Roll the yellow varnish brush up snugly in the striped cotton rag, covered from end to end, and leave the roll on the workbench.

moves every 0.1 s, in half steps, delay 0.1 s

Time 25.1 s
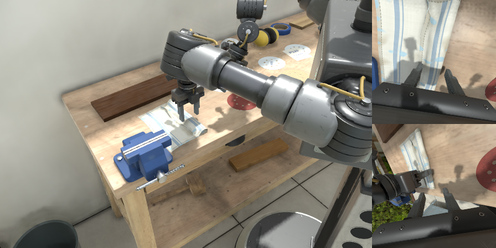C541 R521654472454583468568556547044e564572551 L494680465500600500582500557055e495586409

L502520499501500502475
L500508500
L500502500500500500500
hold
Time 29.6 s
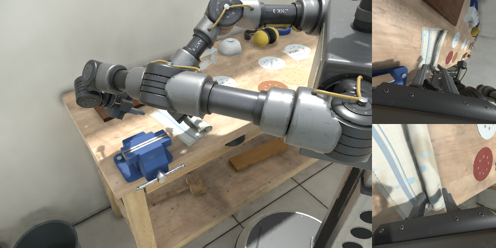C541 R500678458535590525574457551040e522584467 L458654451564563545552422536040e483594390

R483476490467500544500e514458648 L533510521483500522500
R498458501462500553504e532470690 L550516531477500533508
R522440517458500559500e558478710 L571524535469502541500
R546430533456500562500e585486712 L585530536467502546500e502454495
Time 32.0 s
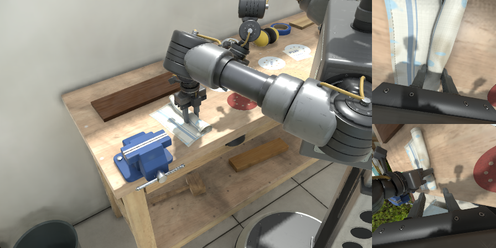C541 R522653473454583468568556547044e566575553 L496683467500600500582500557032e497586412

L500500500501500497500
R496508495498500501500 L503496503508500488500
R488518492497500503500 L509490505518500475500
R475532482496500506500 L512484508527500461500
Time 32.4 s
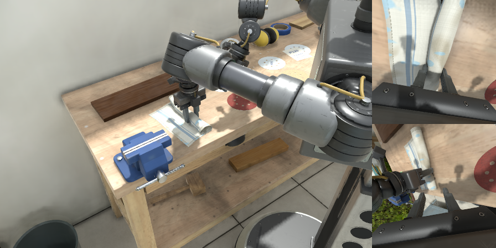C541 R522655472453582467567557547044e565578553 L497682467508600505582490557032e493587407

R464544476497500508500 L513480510534500451500
R459552469496500506500 L513480510538500447500
R457556470497500503500 L515482509540500444500
R460556471497500503500 L515484509538500445500
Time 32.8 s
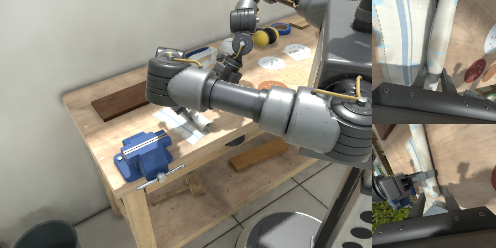C541 R513665467450580465565561546044e559591550 L500678469542586529570449549033e483596390

R466554475499500503492 L513484510536500450500
R472546479 L509486507532500456500
R479534485500500500469 L506490504525500466500
R487518490 L503496503515500479500
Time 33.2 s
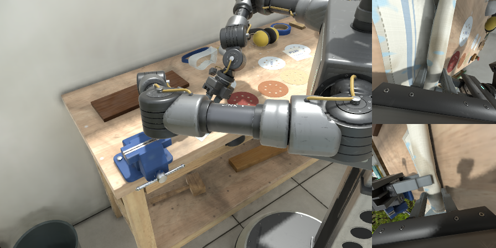C541 R507674463450579465565561545030e555599547 L502676471564563544552423536032e481606383

L503498501
hold
L503498503500500500511
L503498501
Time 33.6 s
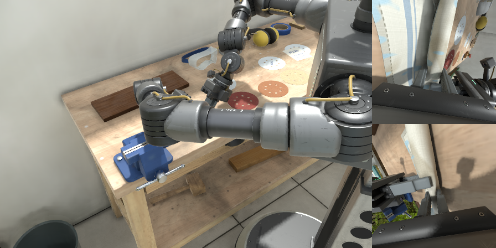C541 R507676462450579465565561545015e554601546 L502676471567558546547418533033e481611382

hold
hold
L497498497500500500507
R500500500504500494500e484478487 L487484490
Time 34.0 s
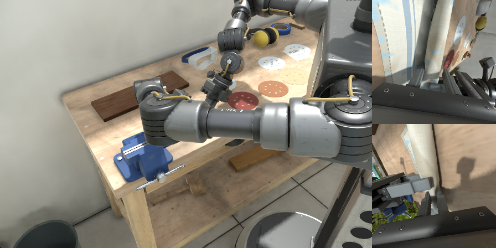C541 R506676462450579465565561545014e554602546 L502675471567557546547418533051e481610382

R500504500511500485500e462456466 L470466480
R498506496522500469500 L450442469499500503500
R496510495533500454500 L430428462497500503492
R495512498544500438500 L411426464497500503500
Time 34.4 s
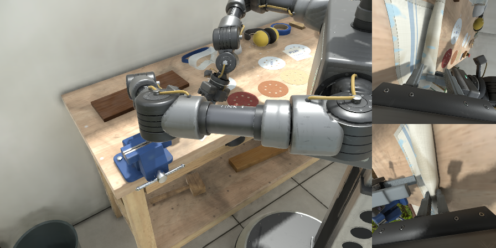C541 R506677462463589473573546551014e547594539 L494667467567559546548419533051e480605379

R497514499552500428500 L397436465497500503488
R498510501555500425500e414458304 L392454465497500503500
R500506500553502426500e432464275 L395470462497500503500
R499500498546502435500e456484276 L412484461
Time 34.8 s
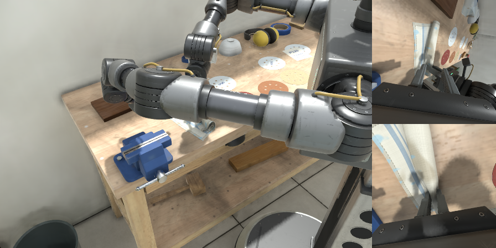C541 R506680462517598511580479556015e525580496 L471655458565561545550421535039e481591385

R498496496539500449506 L433492463
R498496496524500468500 L459498476
R499498498510500487500
L499502503
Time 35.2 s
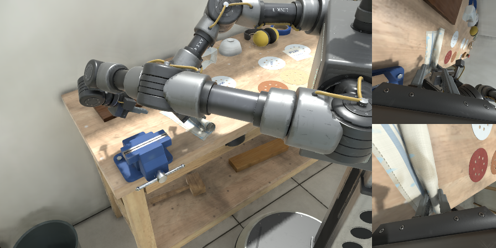C541 R505679461541587528571450549021e522583468 L461653452565561545550421535039e483593388

R501502502500500500515
R487496490496500506500 L497502499499500503500
R470490476491500515508 L496502495497500503504
R463488474482500525500 L500502500494500507500
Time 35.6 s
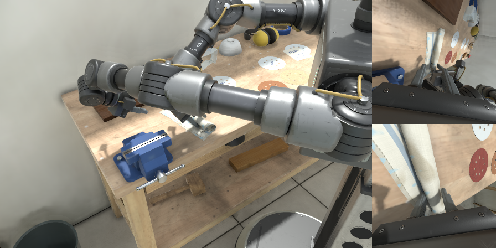C541 R503679460539588527573453550042e522583468 L461654453564562545551422536039e483593388

R467486479475500534500 L510504509490500513510
R482474493467500546500 L532508524484500524500
R500458500462500555500 L553514532477500533508
R524440516458500559500 L570522533470500543500
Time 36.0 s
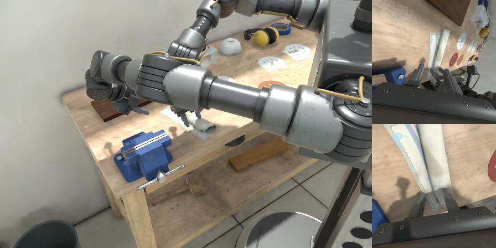C541 R498675456513599510581483556043e524576485 L464656455556573539560432542055e483587388

R550430531456500560500 L578530530467500546500
R569428547459500556500 L587540531466500549500
R582436555464500550500 L595548534465500551500
R582446555471500540500 L591546531466502549500
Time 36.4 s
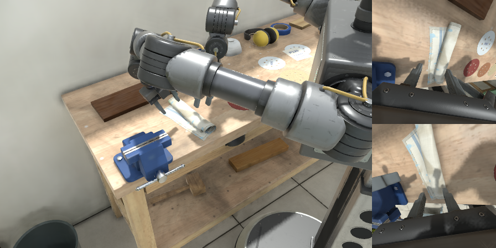C541 R508661463472594482577533554043e540569525 L481663462528594519577466554057e485578390

R572458548477500529500 L575540523470500543500e558482593
R551474535486500519500 L549530514478500531500e554488577
R530490520493500509500e553510543 L527518508488500518500
R514498507497498503500e527502519 L510508502
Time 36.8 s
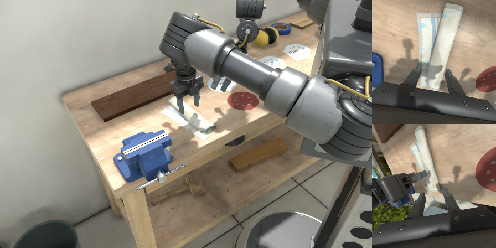C541 R522653473454584469569555548043e562572549 L495670467502600501582498557057e495575407

Re512498508 L502502499499500503500
hold
hold
hold
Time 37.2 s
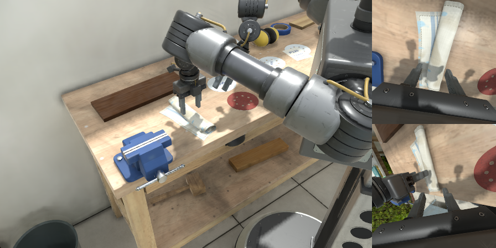C541 R522653473454583468568556548043e566573552 L496671467499600500582501557057e498574410

L500500500
hold
hold
L499500498
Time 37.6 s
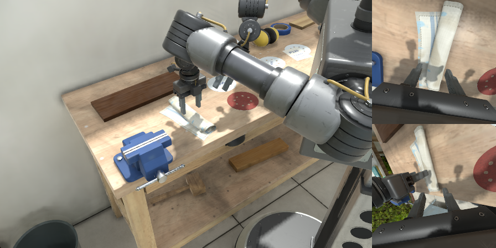C541 R522653473454583468568556548043e566573552 L496671467499600500582500557057e498574410

hold
hold
hold
R510506483497496499500e488440472 L503514503499500498509
R515506485e483378440 L509528505
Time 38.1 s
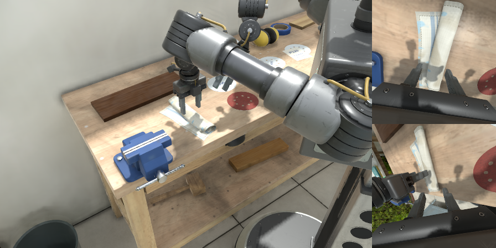C541 R522653473454583468568556548043e566573552 L496671467499600500582500557057e498574410

R507494512500502500500e496354424 L510536504500500500500
R499488522503504501500e507406449 L505538502
Re507462480 L503542503500500500505
L502536504500500500500
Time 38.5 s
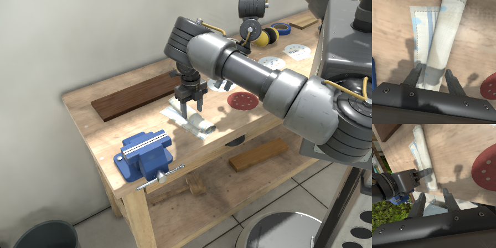C541 R524653473454583468568556548043e564549540 L497677467500600500582500557065e498579413

L499524503500500500466
R498500501 L499512498
hold
hold
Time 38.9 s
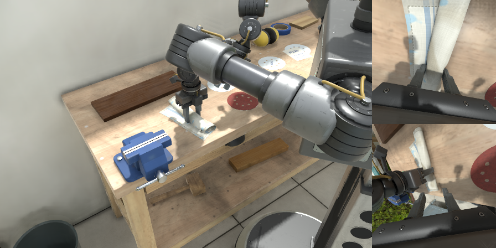C541 R524653474454583468568556548043e564549540 L497683468500600499582500557034e498584413

R499502498 L500500500502500499500
R495510498499500503500 L504496505508500488497
R488518492497500503500e486536512 L509488507518500475500
R477532481496500506500e477568523 L512484508527500461500
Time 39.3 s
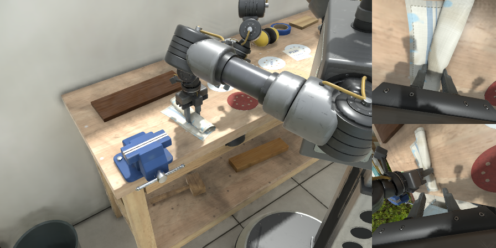C541 R524654474454583468568556548043e564550540 L498683468503600502582497557034e497584412

R466544475494500507500e469594524 L513480510534500451500
R460554471496500506500e465608521 L513480510538500447500
R455556471498500505500e463610511 L514480512540500444500
R460556471e471608508 L515484509538500445500
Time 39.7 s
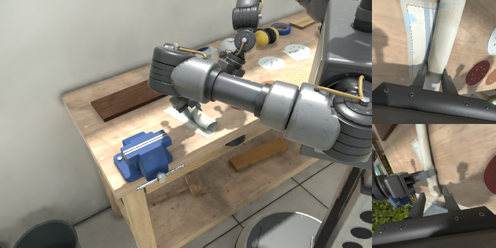C541 R517662469451580465565560546043e558567544 L500679470533592523575460552034e486590396

R463552474499502503493e477594501 L512482508537500448500
R472546479e480570493 L511486506532500456500
R478534483500500500471 L506490504525500466500
R489518489 L503494503516500480500
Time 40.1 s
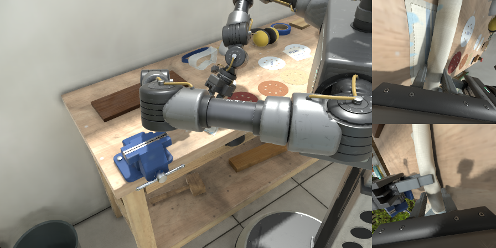C541 R509673464449579465565561545036e552586544 L503676472562566543554425538034e481604384

L503498501
hold
L503496503499500498512
R500502500
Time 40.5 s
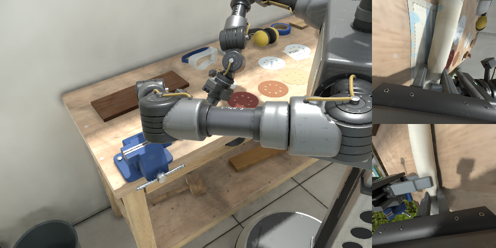C541 R508675463450579465565561545017e551588543 L503676472567558547548418532034e481609382

hold
hold
L498498496500498500507
R500500500504500494500 L486484488
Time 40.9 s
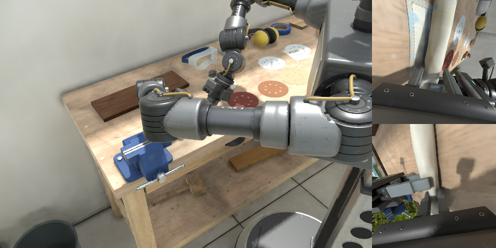C541 R508676463450579465565561545016e550588543 L503675472567557547547418533052e481609382

R499502498509500485500 L472466479
R498506494522500469500 L451444471499502503500
R498510494533500454500 L431430464497502503492
R495512498545500438500 L410426462497500503500
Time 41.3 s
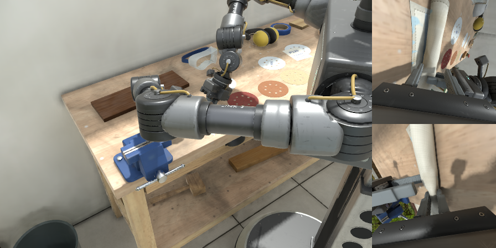C541 R508677463459586471571551549016e544582535 L498669469567558547547418533053e480604379

R496514502552500428500 L396434463497500503488
R496510502555500425500e427476305 L391454463497500503500
R498506501555502425500e438512290 L392470461497500503500
R497502499548502434500e456548306 L410486462
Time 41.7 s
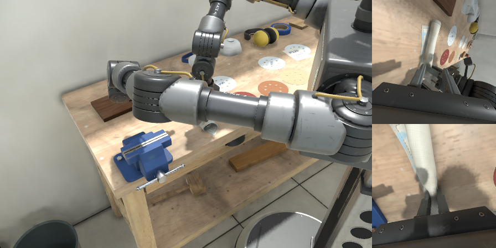C541 R507679463511599508581487557016e526572492 L474655460565561546549420535041e481590383

R500502496538500447507 L431494466499502503500
R502502495521500467500 L464500481
R503500497 L489502494
L501500502
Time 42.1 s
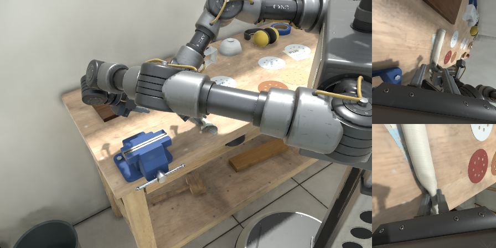C541 R506679462541587528571450550023e523580468 L462654453565562545551421535041e482591386

R501500502501500502515
R485496491497500508500 L497500499498500501500
R467490477491500515508 L493500494497500503500
R463486474482500525500 L493494494493498509500
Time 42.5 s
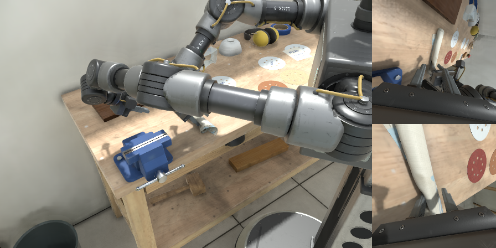C541 R504678461538589527573454550045e523579469 L462654454565562544551422536041e482591387

R467484479473500535500 L497486497490498517500
R485472491467500546500 L501474502481500527500
R501458502462500555509 L502466504475502534500
R514458507467500546500 L503466503475500534500
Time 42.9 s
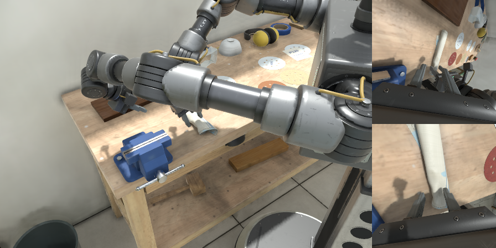C541 R499674457512599510581484556052e527570494 L461650453554575538561434543041e483579387

R520472511477500529500 L502472499478500531500
R516486506490500513500 L498482496485500521500
R508492503496500506500 L496492495
L497498497497500503500
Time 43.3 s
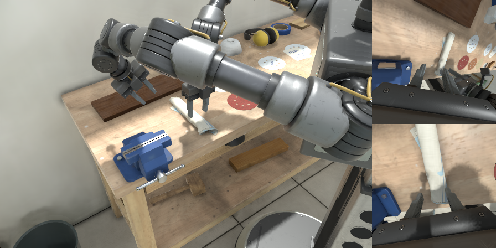C541 R502669459493600496582508557054e532567507 L461645453539588528572452550041e486570388

hold
hold
hold
hold
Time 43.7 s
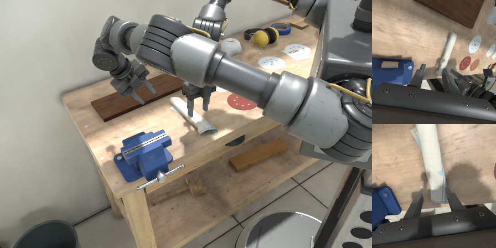C541 R503669459492600495582509557054e532567509 L461645453538589526573454551041e487569389

R503480501498500501500
R507458506497500503500
R520436516494500507500
R536428524493500509500
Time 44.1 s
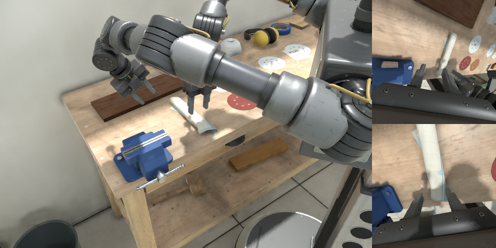C541 R503665460491599494582510557054e534564511 L461645453538588527572453551041e487569389

R548426532493500509500
R551436535495500509500
R543452530496500506500
R531470522497500503500
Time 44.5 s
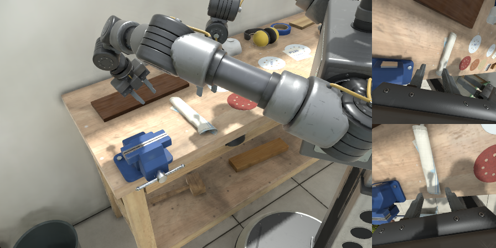C541 R513649466484598490581519556054e548553525 L461645453538589526573454551041e487569389

R515486511
R506496504
hold
hold
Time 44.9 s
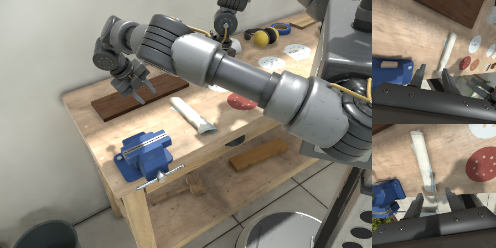C541 R516646468483598489580521556054e550552527 L461645453538589526572454551041e487569389

hold
hold
hold
hold
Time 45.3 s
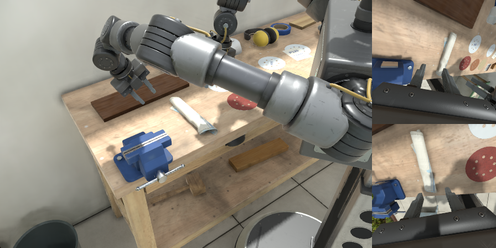C541 R516646468483598489580520556054e550552527 L461645453538589526572454551041e487569389

hold
hold
hold
hold
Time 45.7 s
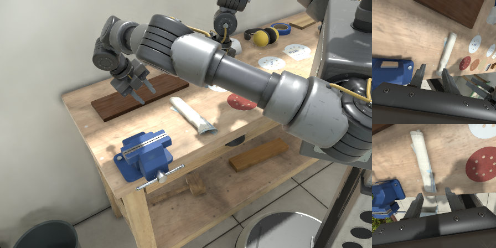C541 R516646468483598489580520556054e550552527 L461645453538589526572454551041e487569389

done
